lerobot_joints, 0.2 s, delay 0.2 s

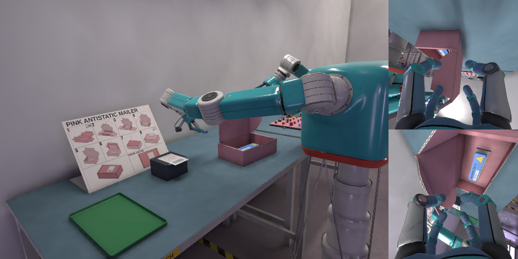R joints 74 40 -49 123 63 -82 -48, 435 -22 1068, 46 46 -76, -75 66 -5, 41, tips 0 -27 123, 27 0 123, 0 27 123, -26 0 123. L joints 71 39 -47 41 -64 100 52, 562 219 975, -27 -70 -66, 71 32 -63, 62, tips 0 38 123, 37 0 123, 0 -38 123, -38 0 123. Torso joints 437. Base. Camera -279 1022 1282, 73 -63 -27, -67 -74 -5
{"right_j1.pos": 74.3, "right_j2.pos": 40.1, "right_j3.pos": -48.9, "right_j4.pos": 123.4, "right_j5.pos": 62.6, "right_j6.pos": -82.4, "right_j7.pos": -47.8, "right_grip.pos": 32, "right_thumb_x.pos": 0.0, "right_thumb_y.pos": -27.3, "right_thumb_z.pos": 122.7, "right_index_x.pos": 26.5, "right_index_y.pos": 0.0, "right_index_z.pos": 122.8, "right_middle_x.pos": 0.0, "right_middle_y.pos": 26.7, "right_middle_z.pos": 122.8, "right_ring_x.pos": -26.4, "right_ring_y.pos": 0.0, "right_ring_z.pos": 122.6, "left_j1.pos": 70.8, "left_j2.pos": 39.3, "left_j3.pos": -46.8, "left_j4.pos": 40.5, "left_j5.pos": -63.6, "left_j6.pos": 100.1, "left_j7.pos": 52.0, "left_grip.pos": 49, "left_thumb_x.pos": 0.0, "left_thumb_y.pos": 37.6, "left_thumb_z.pos": 123.4, "left_index_x.pos": 37.4, "left_index_y.pos": 0.0, "left_index_z.pos": 123.1, "left_middle_x.pos": 0.0, "left_middle_y.pos": -38.0, "left_middle_z.pos": 122.9, "left_ring_x.pos": -37.5, "left_ring_y.pos": 0.0, "left_ring_z.pos": 123.2, "t1.pos": 436.7, "forward.pos": 0.0, "left.pos": 0.0, "turn_left.pos": 0.0}

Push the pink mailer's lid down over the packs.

{"right_j1.pos": 58.3, "right_j2.pos": 55.4, "right_j3.pos": -35.5, "right_j4.pos": 116.4, "right_j5.pos": 93.5, "right_j6.pos": -77.6, "right_j7.pos": -71.4, "right_grip.pos": 43, "right_thumb_x.pos": 0.0, "right_thumb_y.pos": -33.2, "right_thumb_z.pos": 122.7, "right_index_x.pos": 32.9, "right_index_y.pos": 0.0, "right_index_z.pos": 122.8, "right_middle_x.pos": 0.0, "right_middle_y.pos": 33.1, "right_middle_z.pos": 122.8, "right_ring_x.pos": -32.7, "right_ring_y.pos": 0.0, "right_ring_z.pos": 122.6, "left_j1.pos": 70.8, "left_j2.pos": 39.2, "left_j3.pos": -46.8, "left_j4.pos": 40.5, "left_j5.pos": -63.6, "left_j6.pos": 100.0, "left_j7.pos": 51.9, "left_grip.pos": 50, "left_thumb_x.pos": 0.0, "left_thumb_y.pos": 38.1, "left_thumb_z.pos": 123.2, "left_index_x.pos": 38.1, "left_index_y.pos": 0.0, "left_index_z.pos": 123.0, "left_middle_x.pos": 0.0, "left_middle_y.pos": -38.1, "left_middle_z.pos": 122.8, "left_ring_x.pos": -37.6, "left_ring_y.pos": 0.0, "left_ring_z.pos": 123.1, "t1.pos": 437.1, "forward.pos": 0.1, "left.pos": 0.0, "turn_left.pos": 0.0}
